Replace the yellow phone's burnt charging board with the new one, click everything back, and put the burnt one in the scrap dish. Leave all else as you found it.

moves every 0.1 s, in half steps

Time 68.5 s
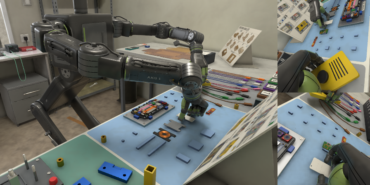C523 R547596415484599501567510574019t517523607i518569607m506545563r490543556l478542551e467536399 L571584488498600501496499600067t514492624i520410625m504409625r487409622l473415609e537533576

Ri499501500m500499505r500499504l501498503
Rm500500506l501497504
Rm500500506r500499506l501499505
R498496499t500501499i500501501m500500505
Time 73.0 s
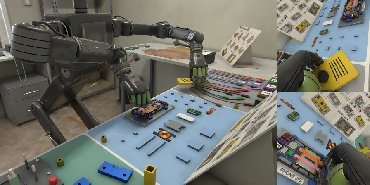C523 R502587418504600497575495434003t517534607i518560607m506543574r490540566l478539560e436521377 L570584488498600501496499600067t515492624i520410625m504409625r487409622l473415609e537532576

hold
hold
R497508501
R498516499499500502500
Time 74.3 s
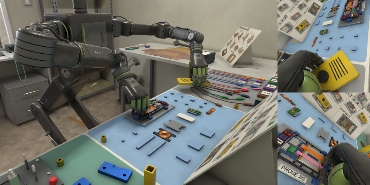C523 R503591418504600497574495433000t517538606i519556608m506543574r491540566l478539560e437523377 L570584488498600501496499600067t515492624i520410625m504409625r487409622l473415609e537532576

Rt500497500i499500500
Rt501503497i501495497m500500499r500500499l500500499
Rt502509494i502490493m500500497r500500497l501500497
Rt502513492i503486491
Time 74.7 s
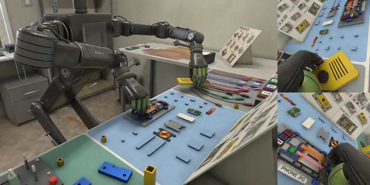C523 R503591418504600497574495433000t517537606i519556608m507543572r491540564l479539558e437523377 L570584488498600501496499600067t515492624i520410625m504409625r487409622l473415609e537532576

Rm500500497r500500497l501501497
Rt502514492i503485491m500500497r499500497
Rm500500497l500500498
R495502502502500501500m500500497r500500497l500500498
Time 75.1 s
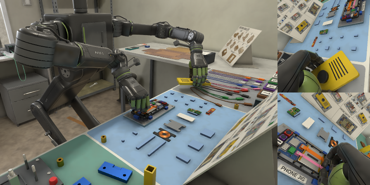C523 R503591418504600497574495433000t518537606i519555608m507543568r490540561l479540555e437523377 L570584488498600501496499600067t515492624i520410625m504409625r487409622l473415609e537532576

Rm500500497l500500498
Rm500500497r500501497l500501498
hold
R495498502m500501497r500501498l500501498
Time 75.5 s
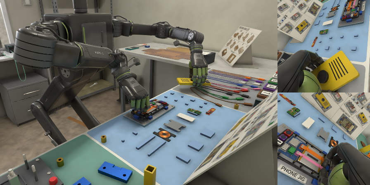C523 R503591418504600497574495433000t518537606i519556608m507543565r490541558l478541553e437523377 L570584488498600501496499600067t515492624i520410625m504409625r487409622l473415609e537532576

hold
R496496500
Rm500501499r499501499l500501499
hold
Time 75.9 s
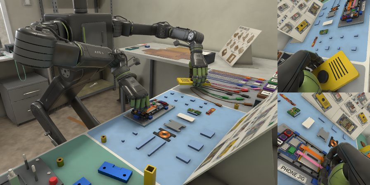C523 R502590418503600497574496433000t518537606i519555608m507545563r490542556l478542551e436523377 L570584488498600501496499600067t515492624i520410625m504409625r487409622l473415609e537532576

R497496501
Lt504440476i501539494r500509499
R497496501
R497496501
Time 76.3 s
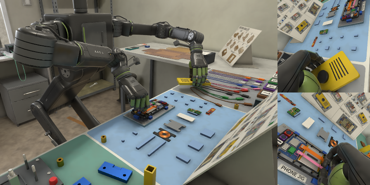C523 R502590418503600498574496433000t518537606i519555608m507545563r490542556l478542551e436523377 L570584488498600501496499600067t514492624i522410625m504409625r487409621l473415609e537532576

hold
R498496499
R498494499
hold
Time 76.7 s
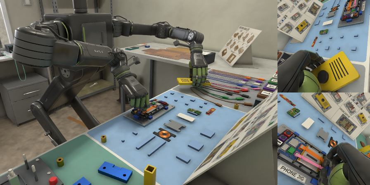C523 R502590418503600498574496433000t517537606i519555608m507545563r490542556l478542551e436523377 L570584488498600501496499600068t513492624i522410626m504409625r487409621l473415609e537532576

R497494501
hold
Lt507439476r500511500
hold
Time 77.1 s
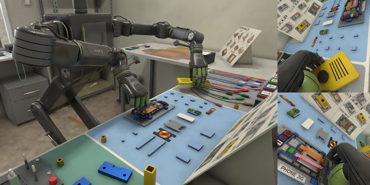C523 R502589418503600498574496433000t517537606i519555608m507545563r490542556l478542551e436522377 L570584488498600501496499600068t514492624i522410626m504409625r487409621l473415609e537532576

hold
R500496500t502511493i502488492r500501499
R500490500t502508495i502491494
R497484501t501507496i501492495
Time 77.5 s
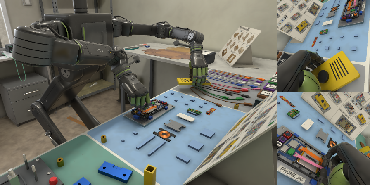C523 R502588418503600498574496433000t518537606i521555608m507545563r490543556l478542551e436522377 L570584488498600501496499600068t514492624i522410626m504409625r488409621l473415609e537532576

R497482501t501505497i500494496
R497486501t500504498
Ri500496498
R498498499t501504498
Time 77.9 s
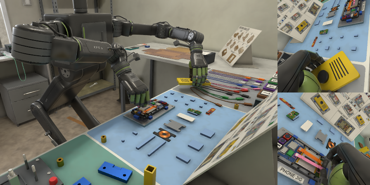C523 R502586418503600498574496433000t517536607i519554608m507545563r490543556l478542551e436521377 L570584488498600501496499600068t514492624i522410626m504409625r488409621l473415609e537532576

Ri500497499m500500501r500500501
Rt501503498l501499501
hold
R501496498i500498498m500499501r500500501l501499501
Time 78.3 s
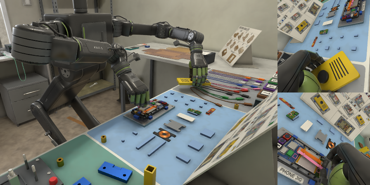C523 R502586418503600498574496433000t518536606i519555608m507545563r490543557l478541551e436521377 L570584488498600501496499600068t514492624i522410626m504409625r488409621l473415609e537532576

R514492492m500499502l500500501
R533488482r500499501l500500501
R559488469500498500500t501504498i501497499e517488510
R581492458r500500501e525488512 Lt507439476i498539493
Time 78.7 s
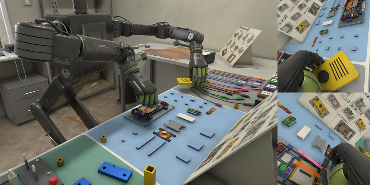C523 R512584413503600497575496434000t518537606i519555608m507544565r490542558l478541552e437519378 L570584488498600501496499600068t514492624i522410626m504410625r488409621l473415609e537533576

R591496452500498500500e530500512
R595498450499496497500e535504515
R592512451e541508521
R582524456
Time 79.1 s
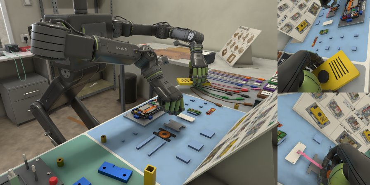C523 R532586403503600497576496435000t518537606i519555608m507544565r490542558l478541553e445520381 L571584488498600501496499600067t517493624i521410625m504410625r487410621l473415609e537533576

R552534472500498500500
R524536486
R505532496
R498518499
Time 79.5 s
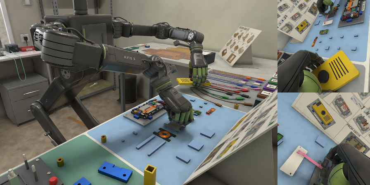C523 R538593400503600498577496436000t518537606i519555608m507544565r490542558l478541553e450524383 L570584488498600501496499600067t517493624i521410625m504410625r487410621l473415609e537533576

hold
hold
hold
Rm500500501l501499501 Lt503439476
Rt500501499i500498499
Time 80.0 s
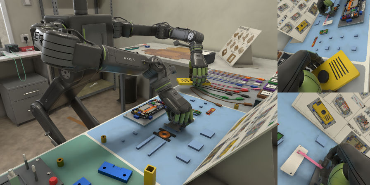C523 R538594400503600498576496436000t518537606i519555608m507544566r490542558l479541553e450525383 L571584488498600501496499600067t516493624i521410625m504410625r487410621l473415609e537533576

Rt500499500i500501500m500500499l500501500
Rt500497500i500503500m500500499l500501499
Rt500495501i500505500
Rt500497500i499506500m500499504r500500502l500499502
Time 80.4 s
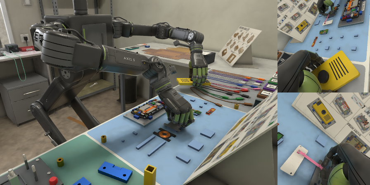C523 R538594400503600498576496436003t518533606i519559608m507544565r490542559l478541553e450525383 L570584488498600501496499600067t516493624i521410625m504410625r487410621l473415609e537533576

Rm500500506l500498504
Rm500500506r500497504l500500503
Rm500500505r500498504l500500503
Rr500499504
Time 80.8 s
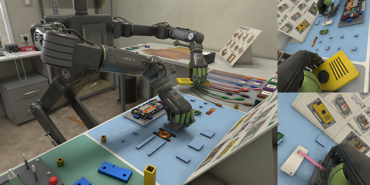C523 R538594400503600498576496436005t518533606i518562608m507544573r490540563l478540557e450525383 L570584488498600501496499600067t516493624i521410625m504410625r487410621l473415609e537533576

Rr500500502
R498492499r500500502l501500501 Lt502439476m501521497r501510500
R498484499
R491470504
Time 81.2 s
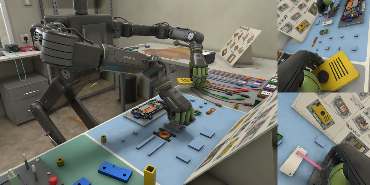C523 R538592400503600497576496436005t518533606i518562608m507543574r490540566l479540558e450524383 L571584488498600501496499600067t514493624i521410625m504410625r487409621l473415609e537533576

R478456511500502500500m500500501l500499501
R453456522500504500500
R427470532500504500500e466480483
R412484538500506500500e461488480
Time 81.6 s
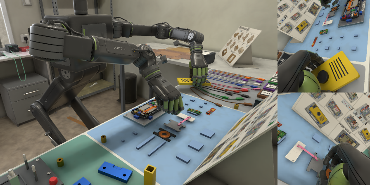C523 R526584405504600497575495434005t518533606i518562608m507543574r490540566l478539559e444520381 L570584488498600501496499600067t513493624i521410625m504410625r487409621l473415609e537533576

R409494541502506501500e467490486
R413502541502506501500
R418508536501506503500
R439510528
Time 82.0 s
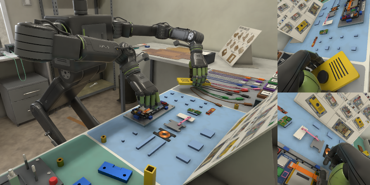C523 R509585413503600498572496430005t518533606i518562608m507543574r490540566l478539559e437520378 L570584488498600501496499600067t513493624i521410625m504410625r487409621l473415609e537534576

R466518515
R487516507
R495508502 Lt506439476r501510499
hold
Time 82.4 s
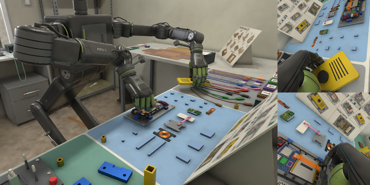C523 R506588415503600498572497430005t518533606i518562608m507543574r490540566l478539559e437521377 L571584488498600501496499600067t514492624i521410625m504410625r488409621l473415609e537534576

hold
hold
R498506499
R498516499
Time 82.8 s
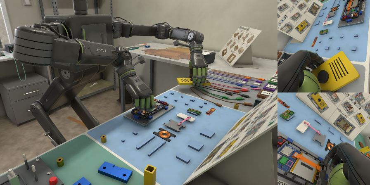C523 R506589415502600498572497430005t518533606i518562608m507543574r490540566l478539559e437522377 L570584488498600501496499600067t514492624i521410625m504410625r488409621l473415609e537534576

R499518502
R499514502e506500501
R498506499e505498503
hold
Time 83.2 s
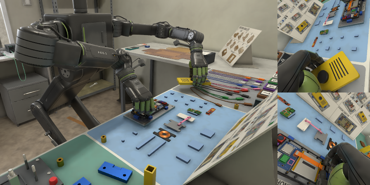C523 R506591414503600498572496430005t518533606i518561607m507543574r490540566l478539559e437522377 L570584488498600501496499600067t514492624i521410625m504410625r488409621l473415609e537532576

hold
Ri499500500
Rt500504500i500496500
Lt507439476
Ri501496501
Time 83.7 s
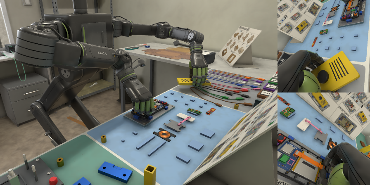C523 R506591414503600498572496430001t518535606i518559607m507543574r490540566l478539559e437523377 L570584488498600501496499600067t514492624i521410625m504410625r488409621l473415609e537533576

Rt500502500i500500501
Rt500500499i500498499
Rt500505496i501493496m500500497r500501498l501500499
Rt500502498i501495497r500500497l501500497
Rt500504498i501494498m500500497r500500497
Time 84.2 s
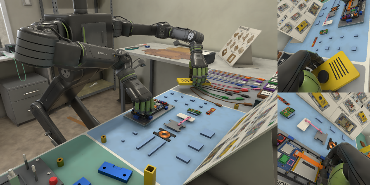C523 R506591414503600498572496430000t518536605i518558607m507544572r490540564l479539558e437523377 L570584488498600501496499600067t515493624i521410625m504410625r488410621l473415609e537533576

Rt500505498m500500497r500500497
Rt500506497i501493497m500500497l500501498
Rt500507497i501492496r500501498
Ri502491496m500500498
Rt501508496r500501498l500500499
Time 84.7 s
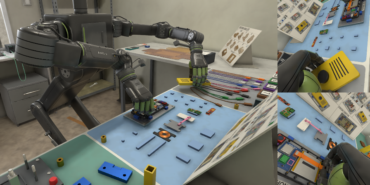C523 R506591414503600498572496430000t518536606i519558608m507544568r490541561l479540555e437523377 L570584488498600501496499600067t515493624i521410625m504410625r488410621l473415609e537533576

R496498503t501509496i502490495m500501498
R498496503t501510495
Ri502489494l500501499
Rt501511494i502488493m500500499r500501499
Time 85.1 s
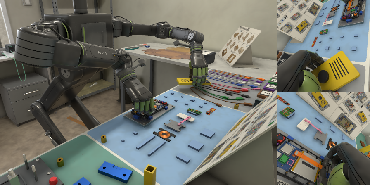C523 R506591414502600498571497430000t519536606i520558608m507545566r490541559l478541554e437523377 L570584488498600501496499600067t515493624i521410625m504410625r488410621l473415609e537533576

R498496503
R498494503t500512493i501487492m500500499r499501499l500500499
hold
Rt501514492i502485491m500500499r500500499
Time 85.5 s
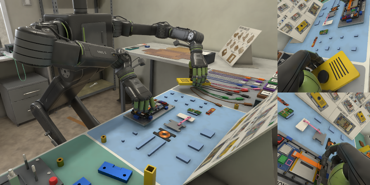C523 R506590414503600498571496430000t518536606i524557608m507544565r490542558l478541553e437522377 L570584487498600501496499600067t515493624i521410625m504410625r488410621l473415609e537533576

R501498507
Rt503515491i499485490m500500498r500500499l501500499 Lr500511500
hold
R498494499t503517489i504483489r500501498l500501499
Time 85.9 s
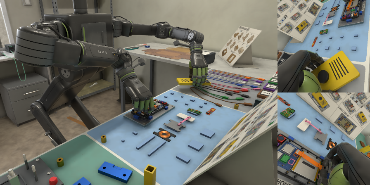C523 R506590415502600498572497430000t518536607i519557608m507544563r490542557l479541552e437522377 L570584488498600501496499600067t516493624i521410625m504410625r487410621l473415609e537533576

R500492500
hold
hold
hold
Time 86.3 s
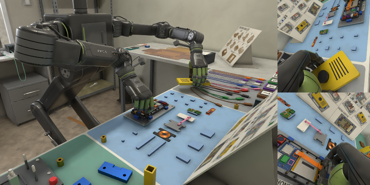C523 R506590415502600498572497431000t517536607i518557608m507544563r490543556l478542551e437522377 L570584488498600501496499600067t516493624i521410625m504410626r487410621l473415609e537533576

R500492500t502513492i503487492m500501499
R498486499t502511494i502489493
R497482501t501509495i502491494
R497484501t501507496i502492495
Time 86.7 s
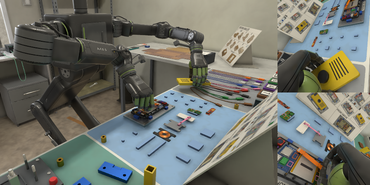C523 R506587415503600498572497430000t518536607i518557608m507545562r490543556l478542551e437521377 L570584488498600501496499600067t516493624i521410625m504410626r487410621l473415609e537533576

R497490501t501506497i502493496
Ri501494497
Rt500505497
R498498499i500495497m500500501 Lt503439476
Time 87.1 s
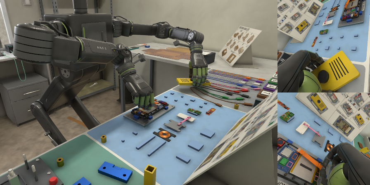C523 R506586415503600498572497430001t518535607i518557608m507545562r490543556l478542551e437520377 L570584488498600501496499600067t516493624i521410625m504410626r487410621l473415609e537533576

Rm500499501r500500501
Rt500504498l501499501
R505494496i501496498m500499501r500499501
R518488489500496500500m500500502
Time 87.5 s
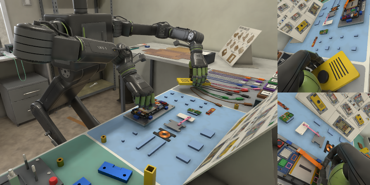C523 R507586414502600498572497431000t518535607i519557608m507544564r490542557l478541552e437520377 L570584488498600501496499600067t515493624i521410625m504410625r487410621l473415609e537533576

R542486478500492500500r500499501l500500501
R569490463501486498500e512490507
R585500454501482498500
R588514453501482498500
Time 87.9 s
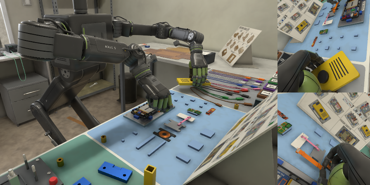C523 R523585406503600498579497439000t518535607i519557608m507545565r490542558l478541553e439519378 L570584488498600501496499600067t515493624i521410625m504410626r487410621l473415609e537533576

R569528463501486498500
R539538479498492499500
R515536490498496499500
R503524499
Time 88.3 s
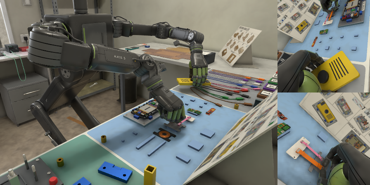C523 R531593402503600498582497443000t518535607i519557608m507545565r490542558l478541553e443524380 L571584488498600501496499600067t515493624i521410625m504410625r487410621l473415609e537533576

R498510499
R497504501
hold
hold
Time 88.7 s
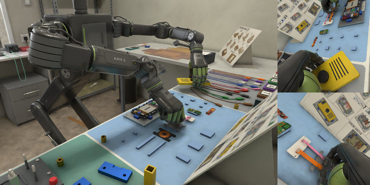C523 R531594402503600498582497443000t518535607i519557608m507545565r490542558l478541553e443525380 L570584488498600501496499600067t515493624i521410625m504410625r487410621l473415609e537533576

Rm500500501r500500501
Rt500502499i500498499
R498498499t500499500i500501500m500500499r500500499
Rt500497500i500502500m500500499r500500499
Rt500495501i500505500
